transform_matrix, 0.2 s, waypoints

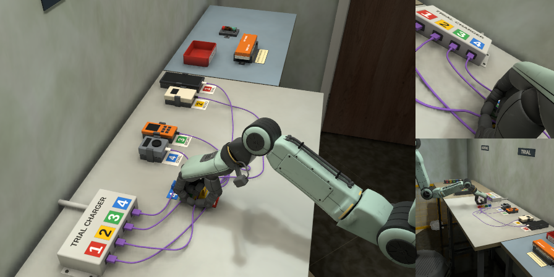R 598 174 858, 1 14 -99, 90 43 7, 0, tips 22 48 130, 25 64 132, 8 52 89, -13 48 80. Base. Camera 84 643 1620, 56 -55 -62, -70 -71 1
matrix: -0.438 0.899 0.006 0.598 0.890 0.432 0.142 0.174 0.125 0.068 -0.990 0.858; gripper: 0.000; thumb: 0.022 0.048 0.130; index: 0.025 0.064 0.132; middle: 0.008 0.052 0.089; ring: -0.013 0.048 0.080
base: 0.000 0.000 0.000

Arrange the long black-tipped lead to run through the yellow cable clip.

gripper: 0.001; thumb: 0.023 0.057 0.124; index: 0.027 0.054 0.126; middle: 0.008 0.052 0.085; ring: -0.013 0.048 0.076
